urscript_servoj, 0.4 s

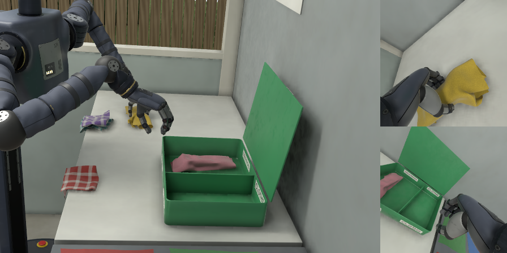R joints 65 51 -56 122 51 -76 44, 538 -151 292, 16 6 -98, 93 33 17, 26, tips 15 26 124, 21 67 125, 4 67 125, -12 67 122, -28 69 109. L joints 71 113 -127 116 10 -25 92, 227 548 23, -8 -4 -100, -86 -51 9, 50, tips 16 -11 124, 21 -76 125, 4 -75 126, -13 -73 121, -28 -70 109. Torso joints 746. Base. Camera 917 -1326 832, -21 89 -39, 96 26 8
servoj([1.1338, 0.8845, -0.9807, 2.1294, 0.8891, -1.3195, 0.7691]) # right
rq_move(187) # right
set_thumb([0.015, 0.026, 0.124]) # right
set_index([0.021, 0.067, 0.125]) # right
set_middle([0.004, 0.067, 0.125]) # right
set_ring([-0.012, 0.067, 0.122]) # right
set_little([-0.028, 0.069, 0.109]) # right
servoj([1.2436, 1.9808, -2.2149, 2.0294, 0.1745, -0.4353, 1.6039]) # left
rq_move(123) # left
set_thumb([0.016, -0.011, 0.124]) # left
set_index([0.021, -0.076, 0.125]) # left
set_middle([0.004, -0.075, 0.126]) # left
set_ring([-0.013, -0.073, 0.121]) # left
set_little([-0.028, -0.070, 0.109]) # left
set_torso([0.746])
set_base([0.000, 0.000, 0.0000])

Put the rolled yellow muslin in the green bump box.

rq_move(188) # right
set_middle([0.004, 0.066, 0.125]) # right
set_ring([-0.013, 0.067, 0.122]) # right
servoj([1.2467, 1.9818, -2.2183, 2.0299, 0.1698, -0.4359, 1.6061]) # left
rq_move(162) # left
set_thumb([0.016, -0.035, 0.121]) # left
set_index([0.021, -0.062, 0.123]) # left
set_middle([0.004, -0.068, 0.124]) # left
set_ring([-0.012, -0.070, 0.121]) # left
set_little([-0.028, -0.071, 0.109]) # left
set_base([0.000, 0.000, -0.0001])
